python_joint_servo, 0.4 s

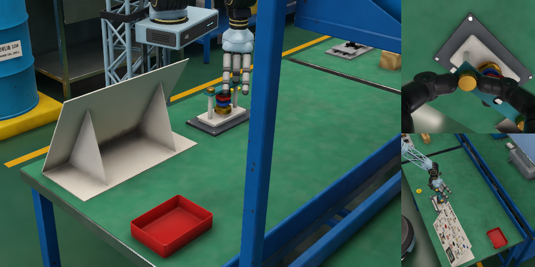R joints 39 24 2 114 -2 41 31, 530 -358 977, 1 -2 -100, 40 -92 2, 23, tips 0 -25 158, 30 122 160, 0 21 160, -30 122 159. Torso joints 485. Base. Camera 1174 -1846 1640, -41 78 -47, 88 47 2
arm.servo_j([0.682, 0.417, 0.040, 1.983, -0.034, 0.720, 0.539])
arm.gripper.move(0.023)
arm.move_thumb(0.000, -0.025, 0.158)
arm.move_index(0.030, 0.122, 0.160)
arm.move_middle(0.000, 0.021, 0.160)
arm.move_ring(-0.030, 0.122, 0.159)
torso.move(0.485)
base.move(0.000, 0.000, 0.000)

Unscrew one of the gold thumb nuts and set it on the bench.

arm.servo_j([0.822, 0.425, 0.203, 1.980, -0.112, 0.724, 0.031])
arm.gripper.move(0.004)
arm.move_thumb(0.000, -0.017, 0.154)
arm.move_index(0.030, 0.111, 0.168)
arm.move_middle(0.000, 0.008, 0.154)
arm.move_ring(-0.030, 0.111, 0.168)
torso.move(0.484)
